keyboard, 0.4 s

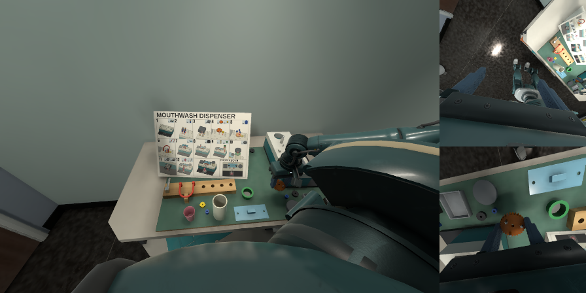R 245 517 345, 0 100 0, -99 0 -13, 47. L -436 1 54, 0 100 0, 82 0 57, 110. Base. Head -35 42. Camera 621, 0 67 74, 100 0 0

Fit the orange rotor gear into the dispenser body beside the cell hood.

R> d6 r54 w17 q11 x10
